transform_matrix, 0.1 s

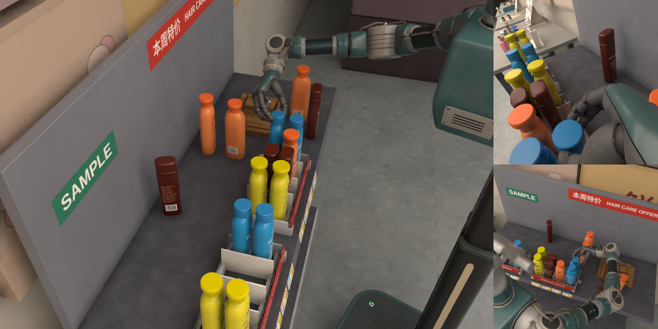R 533 21 206, -70 31 -65, 40 92 0, 35, tips 15 23 124, 24 73 126, 6 72 125, -10 43 56, -22 42 51. Base. Camera -17 996 975, 42 -63 -65, -83 -56 1
matrix: -0.596 0.400 -0.696 0.533 0.259 0.916 0.305 0.021 0.760 0.002 -0.650 0.206; gripper: 0.035; thumb: 0.015 0.023 0.124; index: 0.024 0.073 0.126; middle: 0.006 0.072 0.125; ring: -0.010 0.043 0.056; little: -0.022 0.042 0.051
base: 0.000 0.000 0.000

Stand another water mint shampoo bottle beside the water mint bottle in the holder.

matrix: -0.595 0.400 -0.697 0.533 0.261 0.916 0.304 0.021 0.760 -0.001 -0.650 0.205; gripper: 0.036; thumb: 0.015 0.022 0.124; index: 0.024 0.074 0.126; middle: 0.006 0.073 0.125; ring: -0.011 0.042 0.056; little: -0.021 0.041 0.051
